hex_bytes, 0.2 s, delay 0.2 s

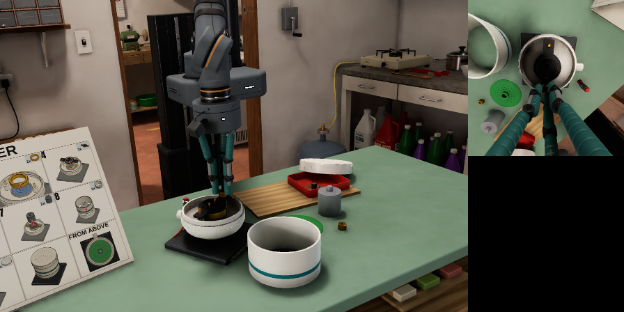R -48 389 899, 0 100 0, -96 0 -27, 16. Camera 499, -2 33 94, 100 6 0

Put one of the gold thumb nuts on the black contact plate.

7FD7FA8007FD7F92C7C25
